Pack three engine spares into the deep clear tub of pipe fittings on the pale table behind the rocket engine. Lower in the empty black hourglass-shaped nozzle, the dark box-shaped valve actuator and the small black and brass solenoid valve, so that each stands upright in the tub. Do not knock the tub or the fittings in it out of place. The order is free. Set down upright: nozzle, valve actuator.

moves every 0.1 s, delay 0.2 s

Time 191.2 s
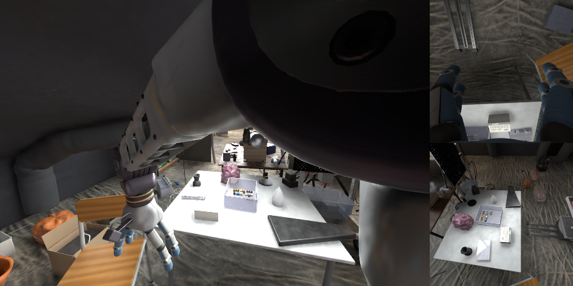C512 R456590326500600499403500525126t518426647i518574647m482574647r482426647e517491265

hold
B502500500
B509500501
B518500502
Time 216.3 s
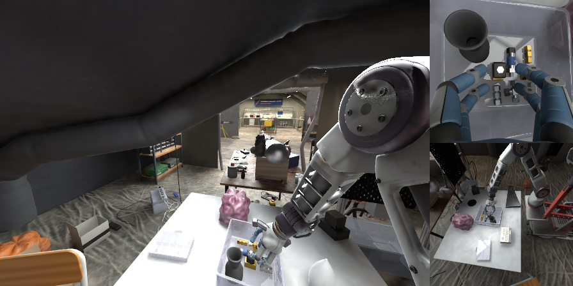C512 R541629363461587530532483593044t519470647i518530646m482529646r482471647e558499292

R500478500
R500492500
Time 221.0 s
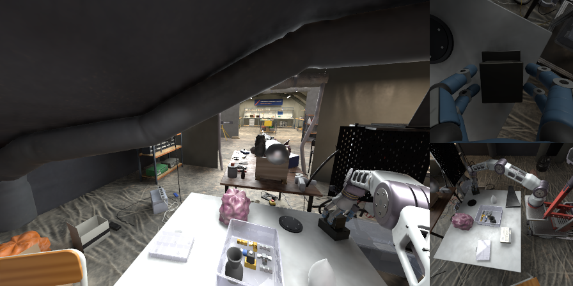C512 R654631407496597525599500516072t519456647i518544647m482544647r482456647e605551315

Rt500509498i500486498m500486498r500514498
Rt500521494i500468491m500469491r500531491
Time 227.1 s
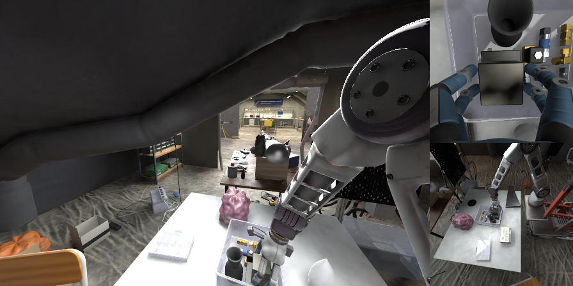C512 R540631346476597509533500594074t519455647i518545647m482545647r482455646e553495285

R500468500
R500462500
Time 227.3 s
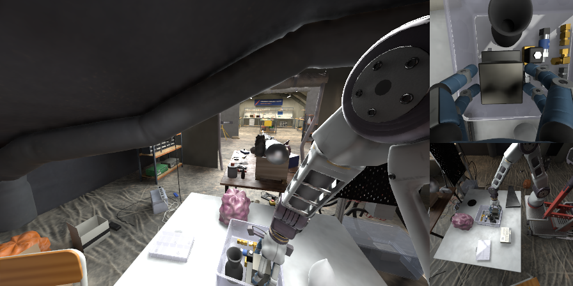C512 R540628346476597509533500594074t519455647i518545647m482545647r482455646e553493282

R500458500
R500457500
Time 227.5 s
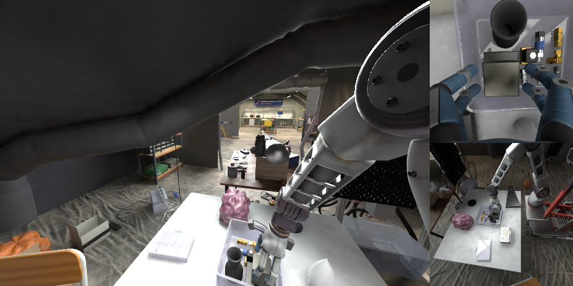C512 R540621346476597509533500594074t519455647i518545647m482545647r482455646e552490276

R500459500
R500464500
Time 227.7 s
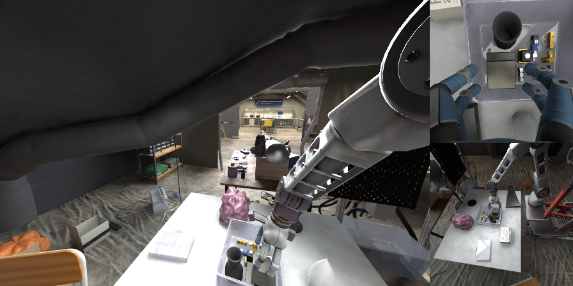C512 R540612346476597509533500594074t519455647i518545647m482545647r482455646e552487270

R500478500
R500492500
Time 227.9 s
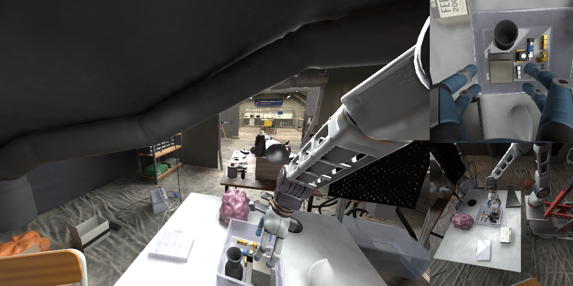C512 R540604346476597509533500594074t519455647i518545647m482545647r482455646e552485265

hold
hold
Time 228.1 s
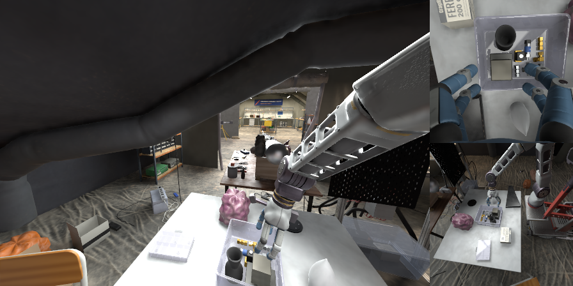C512 R540600346476597509533500594074t519455647i518545647m482545647r482455646e552485264

hold
R500500500
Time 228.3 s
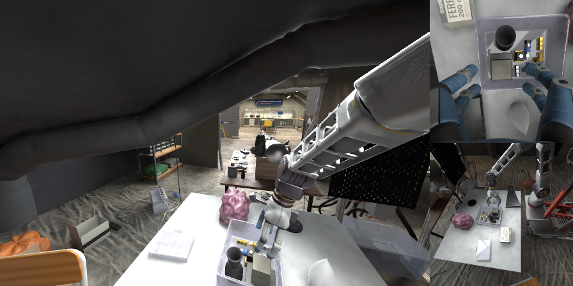C512 R540600345476597509533500594074t519455647i518545647m482545647r482455646e552485264

hold
hold
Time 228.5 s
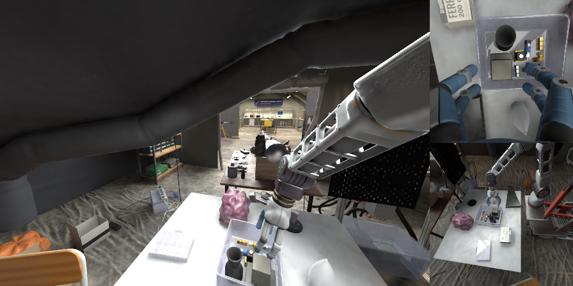C512 R540600345476597509533500594074t519455647i518545647m482545647r482455646e552485264

hold
hold
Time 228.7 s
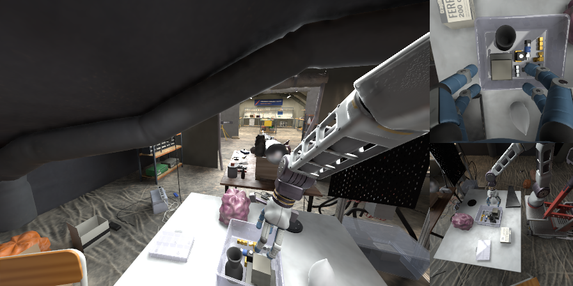C512 R540600345476597508533500594074t519455647i518545647m482545647r482455646e552485264

hold
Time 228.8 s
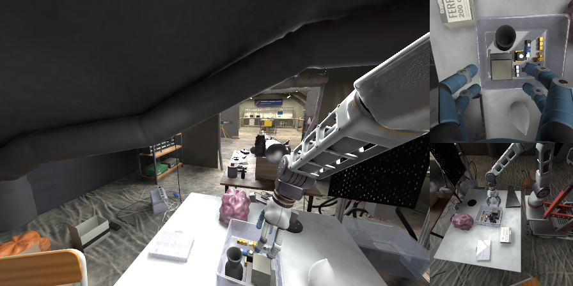C512 R540600345476597508533500594074t519455647i518545647m482545647r482455646e552485264

hold
hold
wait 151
done
